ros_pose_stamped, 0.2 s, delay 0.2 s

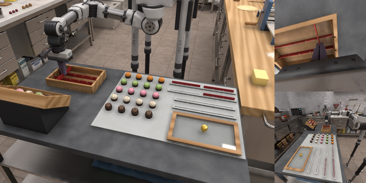R 673 -315 45, -1 0 -100, 9 -100 0, 1. Base. Camera 1403 371 603, -75 -30 -59, -37 93 0
pose: {position: {x: 0.6732, y: -0.3154, z: 0.0453}, orientation: {x: 0.999, y: 0.047, z: -0.005, w: 0.002}}
gripper: {position: 0.0013}
base: {forward: 0.0000, left: 0.0000, turn_left: 0.000}

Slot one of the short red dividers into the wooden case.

pose: {position: {x: 0.6731, y: -0.3152, z: 0.0349}, orientation: {x: 0.999, y: 0.047, z: -0.004, w: 0.002}}
gripper: {position: 0.0000}
base: {forward: -0.0002, left: -0.0002, turn_left: 0.000}
